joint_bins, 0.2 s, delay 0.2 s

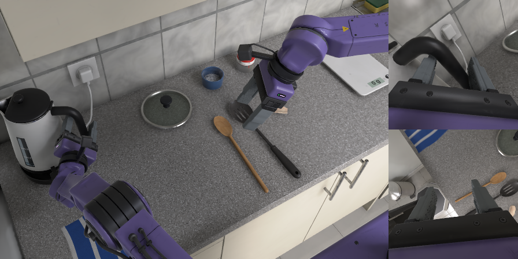R joints 138 35 62 108 112 66 -24, 474 -26 320, 18 40 -90, 91 -42 0, 66. L joints 101 15 -1 58 -71 66 152, 781 281 145, 89 -46 -4, -37 -65 -66, 59. Torso joints 842. Camera 31 367 992, 53 -31 -79, -50 -87 0

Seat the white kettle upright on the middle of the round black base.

128 128 128 128 128 128 128 180 128 128 128 128 128 128 128 145 128
